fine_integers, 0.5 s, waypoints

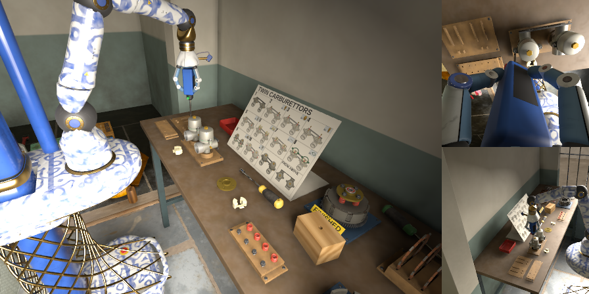R 486 94 1100, 0 -1 -100, -66 -75 1, 40, tips 0 -26 144, 25 14 145, -26 14 145. Base. Camera 93 -814 1410, 44 73 -52, 86 -51 2
48570,9418,109978,29356,-11001,0,4041,0,-2616,14421,2548,1410,14509,-2554,1440,14526,0,0,0

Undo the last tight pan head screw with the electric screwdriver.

48620,9378,109241,29375,-11009,17,2542,0,233,12897,-1229,-743,11891,1298,-725,11834,10,5,0
